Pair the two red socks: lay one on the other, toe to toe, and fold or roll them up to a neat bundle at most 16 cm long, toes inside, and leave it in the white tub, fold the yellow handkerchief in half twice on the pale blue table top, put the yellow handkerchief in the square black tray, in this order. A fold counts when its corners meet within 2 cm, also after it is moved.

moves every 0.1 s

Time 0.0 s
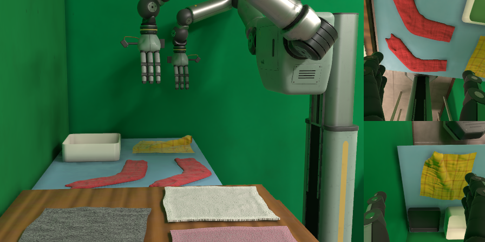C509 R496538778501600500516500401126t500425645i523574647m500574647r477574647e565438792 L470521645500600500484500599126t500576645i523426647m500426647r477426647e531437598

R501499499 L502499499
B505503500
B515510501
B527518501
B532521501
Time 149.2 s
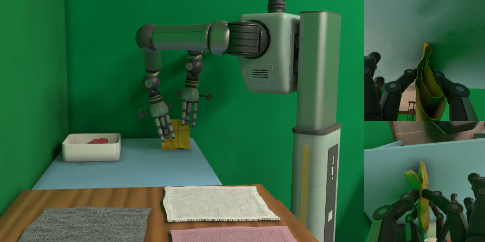C509 R504574739488599499510500400000t500484645i523577645m500502646r477577645e556478792 L483588738529596502490501600000t500510646i523422645m500492649r477422645e469487668

R503510473 L503508481501500502500
R503510471 L503507480
R503511470 L503507479499500501500
R504512469 L503507479497500501500
R504513470 L503507480497500501500
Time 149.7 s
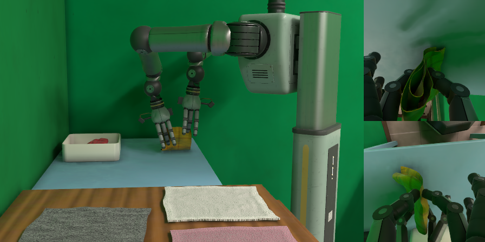C509 R505581723488599499510500400000t500484645i523577645m500502646r477577645e547483783 L484593728526596501490501599000t500510646i523422645m500492649r477422645e466489659

R504514470 L503506480497501502500
R504515470 L503506479496501502500
R504516471 L502505480495500502500
R504517472 L503505481495500502500
R504518475e488511480 L503505483495501501500
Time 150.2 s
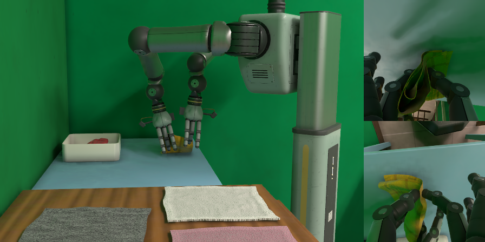C509 R507590707488599499510500400000t500484645i523577645m500502646r477577645e538490771 L485597717523597494491508599000t500510646i523422645m500492649r477422645e465489656

R503518477e490512482 L503505483494501501500
R503518481 L503504486494501502500
R503517485 L502503489495501502500
R502514491 L502502492496501501500
R502509495 L502502495497500500500
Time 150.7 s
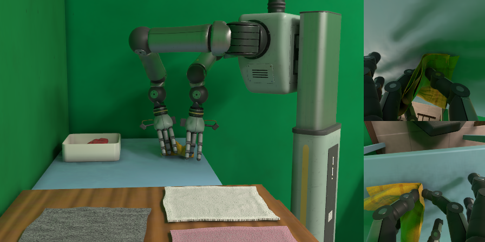C509 R508599698488599499510500400000t500484645i523577645m500502646r477577645e534497762 L485599709521597485492517598000t500509646i523422645m500492649r477422645e465489658

R502504498
Rt500508497m500489495r500501500
Rt500510496m500487493 L501501499
Rt500512496m500484492
Rt500514494m500481489
Rt500515494m500479488 L501502499
Rt500516493m500478487 L501503499
R501500499
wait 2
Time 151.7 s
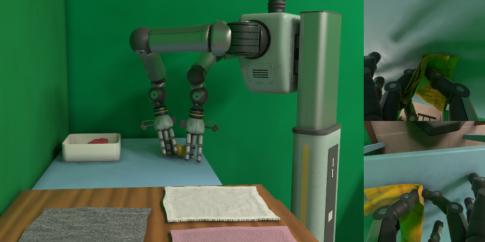C509 R508600697487599499510500400000t500484645i523577645m500502646r477578645e534498762 L486599709521596484492518598000t500509646i523422645m500492649r477422645e465490658

Li500497499m500523488r500497499
Li500490495m500496500r500490495
hold
Li500491495m500490503r500491495
Li500491494m500490502r500491494
Li500491494m500490502r500491494
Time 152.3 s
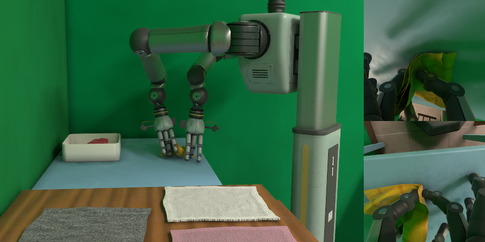C509 R508600697488599499510500400000t500484645i523577645m500502646r477578645e534498762 L486600709521596483492519598000t500493638i523411639m500479652r477410639e465490658

Li500491494m500490501r500491494
Li500492494m500490501r500491493
Li500493494m500490501
Li500494495m500490500r500497497
Lm500490500r500497497
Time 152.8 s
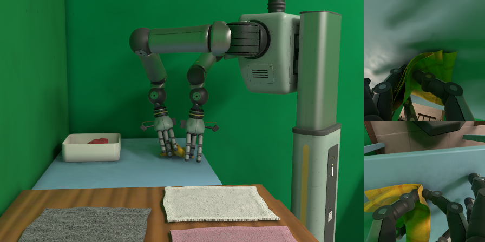C509 R508600697488599499510500400000t500484645i523577645m500502646r477578645e534498762 L486600709521596483492519598009t500490636i523398630m500464654r477401632e465490658

Lm500489500
Lt500503501m500493499
Lt500512506
Lm500496499
Lt500512505m500496498
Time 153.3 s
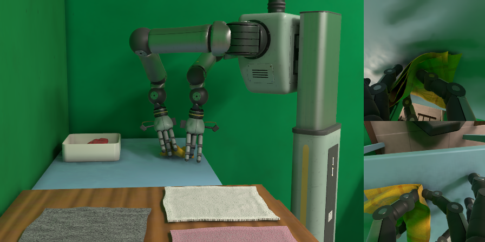C509 R508600697488599499510500400000t500484645i523577645m500502646r477578645e534498762 L486600709521596483492519598026t500498640i523396628m500454653r477401632e465490658

Lt500511504
Lt500511503m500496498
Lt500511503m500496498
hold
Lm500499499
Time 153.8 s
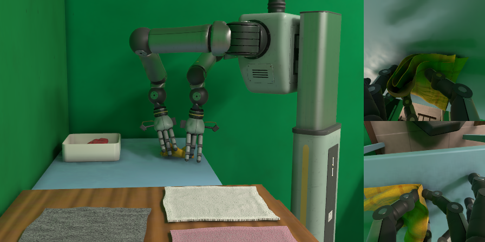C509 R508600697488599499510500400000t500484645i523577645m500502646r477578645e534498762 L486600709521596483492519598043t500510644i523396628m500448650r477401632e465490658

Lm500501499
Lm500502499
Lm500503499
Lm500503499
Lm500503499
Lm500490499
Lm500490499
Lm500490499
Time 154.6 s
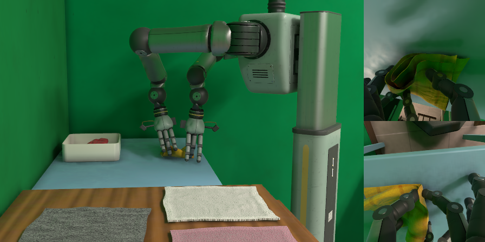C509 R508600697488599499510500400000t500484645i523577645m500502646r477578645e534498762 L486600709521596483492519598048t500511644i523396628m500444648r477401632e465490658

Lm500490498
Lm500490498
Lm500490497
Lm500490497
Lm500490497
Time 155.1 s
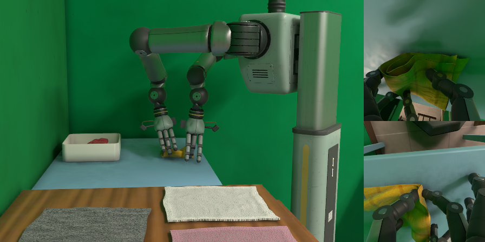C509 R508600697488599499510500400000t500484645i523577645m500502646r477578645e534498762 L486600709521596483492519598063t500511644i523396628m500430644r477401632e465490658

Lm500490496
Lt500504501m500490496
Lm500490496
Lm500493497
Lm500494497
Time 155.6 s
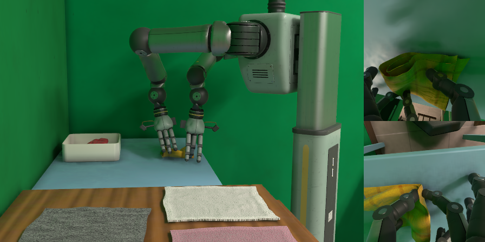C509 R508600697488599499510500400000t500484645i523577645m500502646r477578645e534498762 L486600709521596483492519598077t500511644i523396628m500417639r477401632e465490658

Lm500495498
R502500499
R503500498 Lm500497499
R503500498 Lm500497499
R504500498 Lm500497498
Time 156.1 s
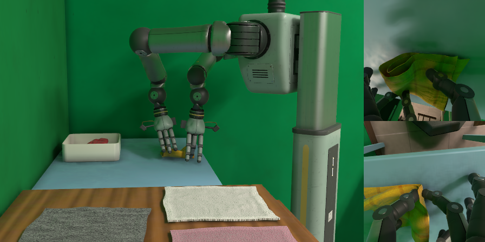C509 R508600697488599499510500400000t500484645i523577645m500502646r477578645e534498761 L486600709521596483492519598083t500511643i523396628m500410637r477401632e465490658

R504500497 Lm500497498
R503499497 Lm500497499
R503499498
Lm500498499
Lm500497498
Lm500496498
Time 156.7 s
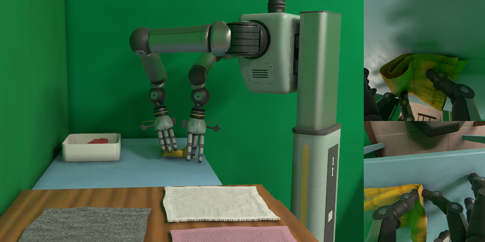C509 R509600696488599499510500401000t500484645i523577645m500502646r477578645e533498761 L486600709521596483492519598089t500511643i523396628m500404633r477400632e465490658

hold
Rt500510495i500506497m500487492r500505497 Lm500497498
R501499500t500499499i500517491m500506499r500514492 Lm500496497
Rt500489500i500518489m500521501r500518489 Lt500503501m500496497
R501499500t500487500i500516489m500524501r500516489 Lt500502501
Rt500488501i500512491m500520501r500512491 Lm500497498
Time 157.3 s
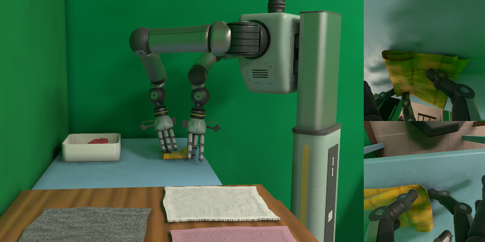C509 R509600696488599499510500401023t500478645i523595635m500518646r477595635e533498761 L486600709521596483492519598095t500512643i523396628m500399630r477400632e465490658

R501498500t500494500i500507494m500509500r500508494 Lm500498498
R501497500t500498500
R501495500i500501499 Lm500498498
R501490501 Lt500501500m500497497
R501485502 Lm500497497
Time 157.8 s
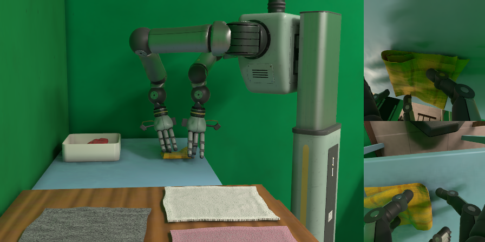C509 R509598696488599499510500401037t500472645i523603629m500527646r477603629e533497761 L486600709521596483492519598097t500512643i523396628m500397629r477400632e465490658

R502480506 Lm500497497
R503476510e504481511
R503477513e504475512 Lm500497497
R503480514e506472512 Lm500497497
R503485511e505479508 Lm500497497
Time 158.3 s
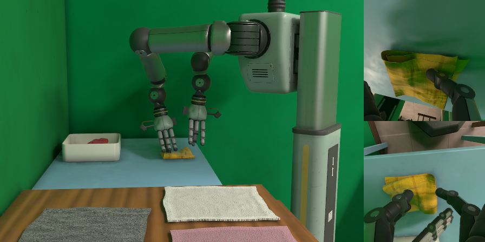C509 R510586701487599499510500400037t500472645i523603629m500527646r477603629e535485766 L486600709521596483492519598097t500512643i523396628m500397628r477400632e465490658

R503490508 Le500500503
hold
R501498501
hold
hold
L501496500
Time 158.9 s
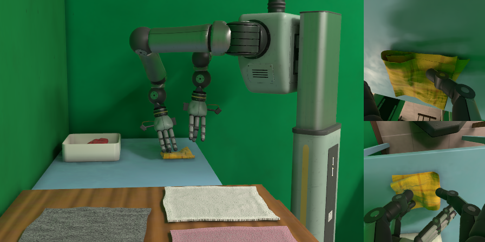C509 R510584703488599499510500400037t500472645i523603629m500527646r477603629e536482768 L486600709521596483492519598099t500512643i523396628m500395627r477400632e465489658

L501493500
L501494500
hold
hold
hold
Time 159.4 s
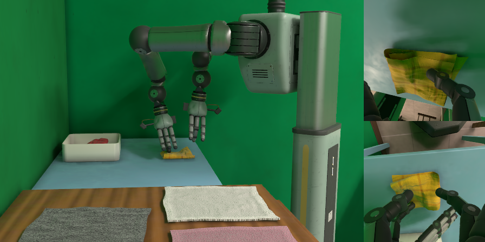C509 R510584703488599499510500400037t500472645i523603629m500527646r477603629e536482768 L486598709521596483492519598100t500512643i523396628m500395627r477400632e465488658

L498491499501501502500t500535501i500501501m500546520r500496496
L495483499504502503500t500537502m500555520
L489484500507504504500t500537500m500543512
L485490499509506505500t500525499m500514501
L486494499508505505500
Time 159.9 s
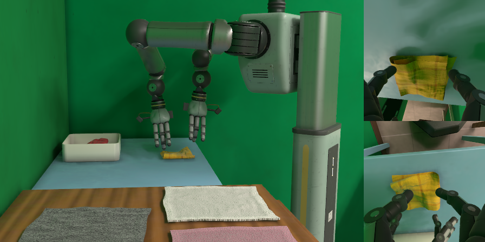C509 R510584703488599499510500400037t500472645i523603629m500527646r477603629e536482768 L480592709513599493498507600091t500553645i523397629m500445646r477400631e463483651

L491497499506503504500
L496498500
L499498500501501501500
hold
hold
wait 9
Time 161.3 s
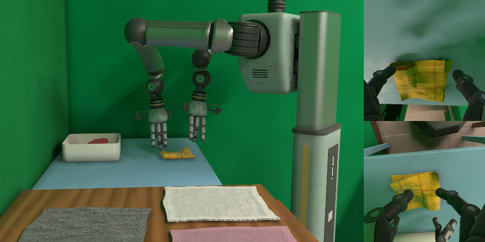C509 R510584703488599499510500400037t500472645i523603629m500527646r477603629e536482768 L477592709510599497500503600096t500558645i523397629m500444646r477400631e462482647

L503501500500495500500
L506502500499489500500
L508504499499485500500
L509507499499483500500
L507510499499487500500
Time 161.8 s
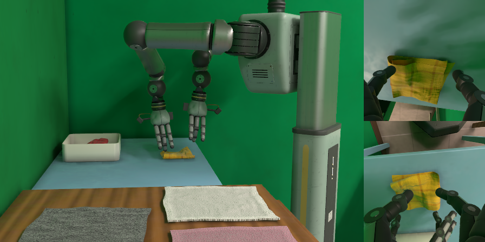C509 R510584703488599499510500400037t500472645i523603629m500527646r477603629e536482768 L480594708511599498479505598096t500558645i523397629m500444646r477400631e462486646

L505511500500492500500
L503511500
L501510500
L501507500
L501504500
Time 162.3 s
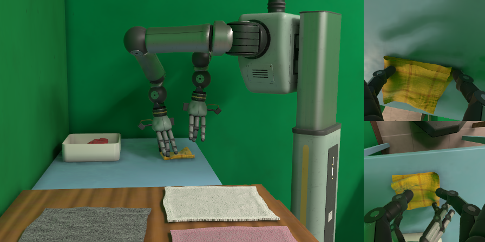C509 R510584703488599499510500400037t500472645i523603629m500527646r477603629e536482768 L481600708512599498473505596096t500558645i523397629m500444646r477400631e462490646

L501502500
hold
Lt500501500m500499501
hold
hold
hold
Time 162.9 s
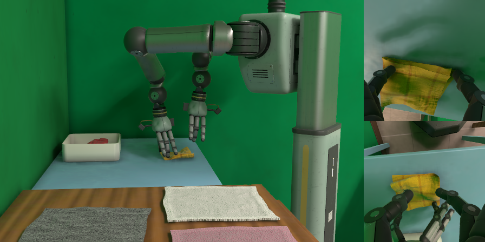C509 R510584703488599499510500400037t500472645i523603629m500527646r477603629e536482768 L481600708511599499472504596097t500558645i523397629m500443647r477400631e462490646

L501501500498500500500t500499500m500499500r500497498
L500501501t500495500m500503499e501498510
L500501501498501500500
L500501500m500504499
L500501500498501499500m500505500
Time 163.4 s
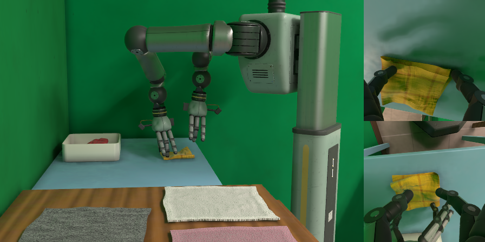C509 R510584703488599499510500400037t500472645i523603629m500527646r477603629e536482768 L481600709511599498473505596091t500555644i523397629m500446646r477398629e462489648

Lt500497500
Lt500497500
Lt500497501i500501501m500507501r500501501
Lt500490501i500504503m500517500r500505504
Lt500483500i500506505m500525497r500506505
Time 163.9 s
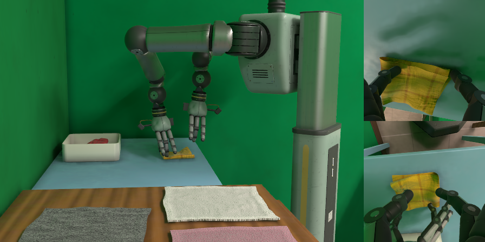C509 R510584703488599499510500400037t500472645i523603629m500527646r477603629e536482768 L480600709512599497474506596079t500553645i523398630m500456647r477399630e463489648

Lt500485500i500506505m500517498r500506505
Lt500488500i500506505r500506505
Li500506505m500501501r500506505
Lt500502500i500494494m500485502r500493494
Lt500508500i500493494m500482501r500492493
